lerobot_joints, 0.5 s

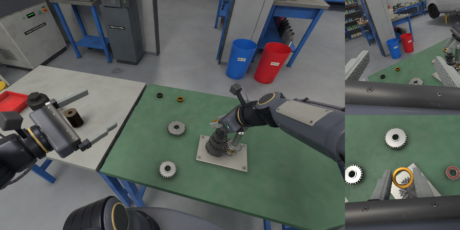R joints -54 23 -46 111 42 36 102, 466 -37 217, 34 51 -79, 83 -55 0, 35. L joints 29 -43 -23 136 63 68 54, 278 279 393, 89 -45 -7, -45 -84 -30, 110. Torso joints 539. Base. Camera 46 21 700, 64 17 -75, 26 -97 0
{"right_j1.pos": -54.1, "right_j2.pos": 22.9, "right_j3.pos": -45.8, "right_j4.pos": 111.4, "right_j5.pos": 42.3, "right_j6.pos": 35.9, "right_j7.pos": 102.4, "right_grip.pos": 32, "left_j1.pos": 29.0, "left_j2.pos": -43.1, "left_j3.pos": -23.2, "left_j4.pos": 135.9, "left_j5.pos": 62.7, "left_j6.pos": 68.4, "left_j7.pos": 53.7, "left_grip.pos": 100, "t1.pos": 538.8, "forward.pos": 0.0, "left.pos": 0.0, "turn_left.pos": 0.0}

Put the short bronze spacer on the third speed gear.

{"right_j1.pos": -47.7, "right_j2.pos": 16.2, "right_j3.pos": -51.3, "right_j4.pos": 110.3, "right_j5.pos": 36.4, "right_j6.pos": 42.4, "right_j7.pos": 98.7, "right_grip.pos": 0, "left_j1.pos": 29.0, "left_j2.pos": -43.1, "left_j3.pos": -23.1, "left_j4.pos": 135.9, "left_j5.pos": 62.7, "left_j6.pos": 68.3, "left_j7.pos": 53.8, "left_grip.pos": 100, "t1.pos": 538.7, "forward.pos": 0.0, "left.pos": 0.1, "turn_left.pos": 0.0}
